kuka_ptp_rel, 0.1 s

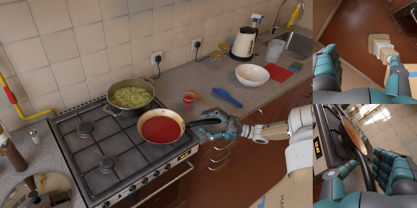R joints -43 45 68 29 57 56, 192 -672 95, 99 -16 -4, -5 -52 85, 49, tips 0 -39 180, 43 36 183, 14 36 183, -14 36 183, -43 36 183. L joints 24 126 131 -48 85 -51, 281 337 493, 0 0 -100, 0 -100 0, 156, tips 0 97 180, 43 -93 183, 14 -93 183, -14 -93 183, -43 -93 183. Torso joints 664. Camera 295 138 913, 13 -73 -67, -98 -18 0

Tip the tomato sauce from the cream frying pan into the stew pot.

R: PTP_REL {A1 0.38, A2 -0.15, A3 0.14, A4 -0.11, A5 -0.47, A6 -0.17}
R: GRIP(50.0)
